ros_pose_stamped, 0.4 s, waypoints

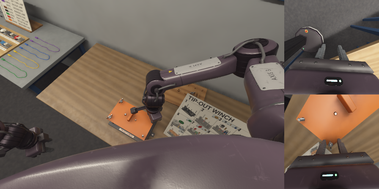R 338 -98 974, 0 0 -100, 98 19 0, 38. L 287 418 961, 0 0 -100, 95 32 0, 41. Base. Head -10 60. Camera 120 -11 1615, 49 -9 -87, -17 -98 0
right_pose: {position: {x: 0.3376, y: -0.0981, z: 0.9739}, orientation: {x: -0.635, y: -0.772, z: 0.001, w: 0.001}}
right_gripper: {position: 0.0378}
left_pose: {position: {x: 0.2866, y: 0.4175, z: 0.9608}, orientation: {x: 0.584, y: 0.812, z: -0.001, w: 0.002}}
left_gripper: {position: 0.0414}
base: {forward: 0.0000, left: 0.0000, turn_left: 0.000}
head: {pan: -0.174, tilt: 1.047}

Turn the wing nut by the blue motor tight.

right_pose: {position: {x: 0.3562, y: -0.0770, z: 0.9741}, orientation: {x: -0.603, y: -0.798, z: 0.004, w: 0.001}}
left_pose: {position: {x: 0.2870, y: 0.4185, z: 0.9602}, orientation: {x: 0.584, y: 0.812, z: -0.001, w: 0.002}}
base: {forward: -0.0001, left: 0.0000, turn_left: 0.000}
